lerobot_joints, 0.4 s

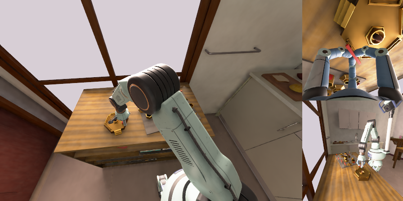R joints -38 43 93 -3 34 25, 433 362 47, 5 8 -100, 96 26 7, 3, tips 0 -9 131, 11 6 132, -7 3 130. Torso joints 307. Base. Head -6 50. Camera 46 202 715, 64 -7 -77, -11 -99 0
{"j1.pos": -38.3, "j2.pos": 43.3, "j3.pos": 92.9, "j4.pos": -3.0, "j5.pos": 34.2, "j6.pos": 24.8, "grip.pos": 2, "thumb_x.pos": 0.0, "thumb_y.pos": -9.3, "thumb_z.pos": 130.6, "index_x.pos": 10.8, "index_y.pos": 5.8, "index_z.pos": 131.8, "middle_x.pos": -6.6, "middle_y.pos": 2.8, "middle_z.pos": 130.5, "t1.pos": 307.0, "forward.pos": 0.0, "left.pos": 0.0, "turn_left.pos": 0.0, "pan.pos": -6.1, "tilt.pos": 50.0}

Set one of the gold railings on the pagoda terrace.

{"j1.pos": -38.2, "j2.pos": 44.1, "j3.pos": 93.5, "j4.pos": -3.2, "j5.pos": 31.8, "j6.pos": 24.7, "grip.pos": 0, "thumb_x.pos": 0.0, "thumb_y.pos": -3.3, "thumb_z.pos": 125.7, "index_x.pos": -2.2, "index_y.pos": -1.2, "index_z.pos": 121.8, "middle_x.pos": 3.4, "middle_y.pos": -2.2, "middle_z.pos": 122.5, "t1.pos": 306.9, "forward.pos": 0.0, "left.pos": 0.0, "turn_left.pos": 0.0, "pan.pos": -6.1, "tilt.pos": 50.0}
